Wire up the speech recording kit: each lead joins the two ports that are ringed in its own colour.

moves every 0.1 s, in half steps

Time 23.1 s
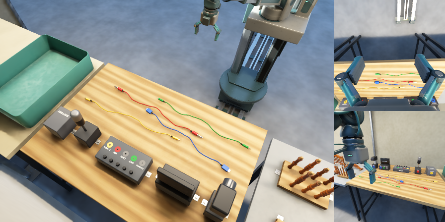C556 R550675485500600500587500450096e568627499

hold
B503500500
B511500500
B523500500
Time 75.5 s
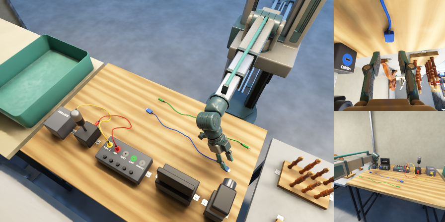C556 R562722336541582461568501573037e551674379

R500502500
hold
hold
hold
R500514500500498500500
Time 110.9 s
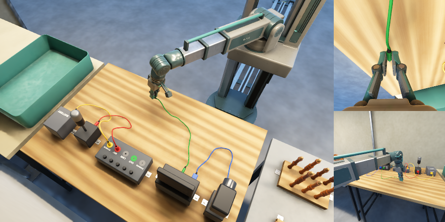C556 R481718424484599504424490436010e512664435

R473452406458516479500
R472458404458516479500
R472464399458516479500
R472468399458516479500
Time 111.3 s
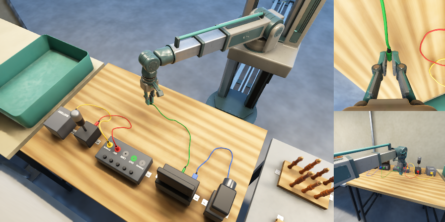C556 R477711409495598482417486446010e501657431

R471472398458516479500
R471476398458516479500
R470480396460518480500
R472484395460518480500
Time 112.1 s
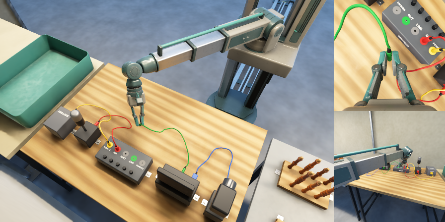C556 R468705376508581442406487468010e484661421

R474500394458516479500
R474504394458518479500
R476510398459518481500
R482516406459518481500
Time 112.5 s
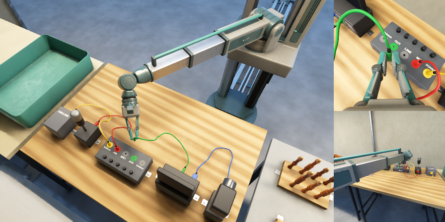C556 R464705357510562422402493481010e479670414

R488518425461516482500
R493520447467514484500
R495514469477510490500
R498510483486506494500
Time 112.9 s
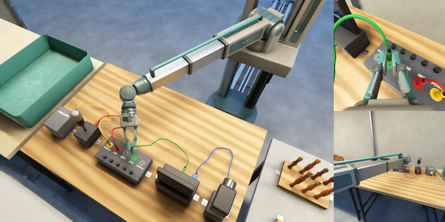C556 R462708346508545411401499490010e478681410

hold
hold
hold
hold
R502520499
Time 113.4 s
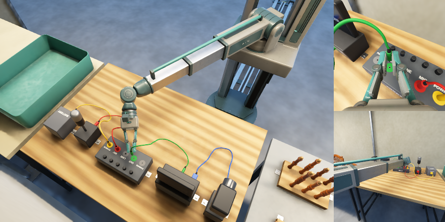C556 R462708345508542410400500491010e478683410

R502538499
R502548499
R500546500499500498500
R500540500
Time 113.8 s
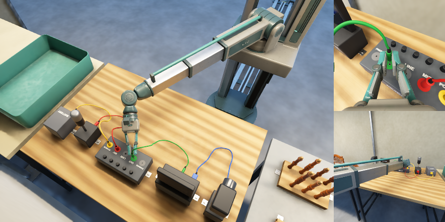C556 R462715345508542410400500491010e478689410

R500538500
R500540500
R500540500
R500534500
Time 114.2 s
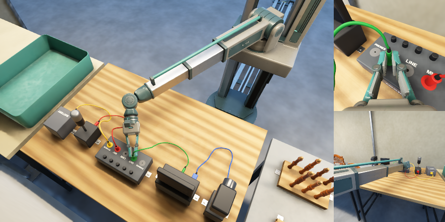C556 R462719345508541409400500491010e478694410

R499524498
R499510498
R499500498
R499496498
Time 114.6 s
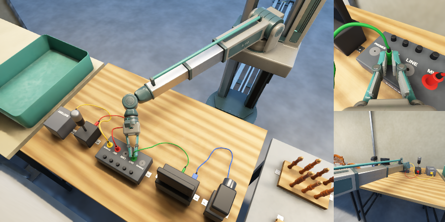C556 R462720346508540409400500491010e478695411

hold
R499496498503500501500
hold
hold
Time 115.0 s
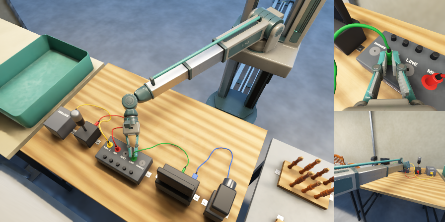C556 R462720345508542410400501491010e478693410

hold
R500498500500500500517
hold
hold
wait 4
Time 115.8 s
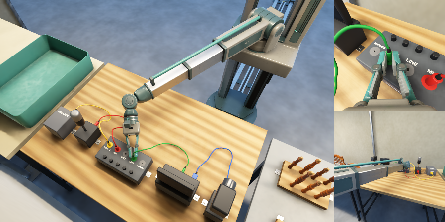C556 R462720345508542410400501491013e478693410

hold
hold
R500500500
R500496509
R497488524
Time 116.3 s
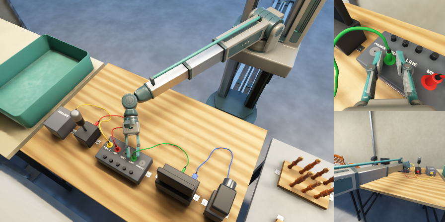C556 R462720346508542410400501491027e478693410

R500476547
R504462572
R519450583500500500540
R541442582500500500540
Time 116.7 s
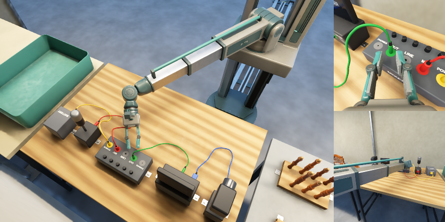C556 R463714355508542410400500491027e479688419

R560440572500500500540
R573438561500500500540
R571446549500500500540
R559458535500500500540
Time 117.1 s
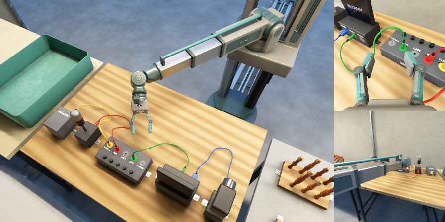C556 R473705366508542410400500491067e490680430

R539472523500500500529
R522486511
hold
hold
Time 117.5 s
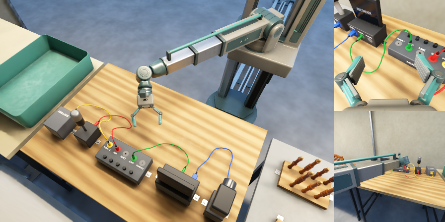C556 R478701369508542410400500491096e495676433

hold
hold
hold
hold
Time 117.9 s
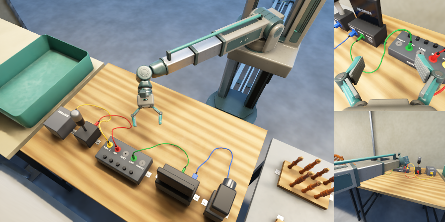C556 R478701369508542410400500491096e495676433

hold
hold
hold
hold
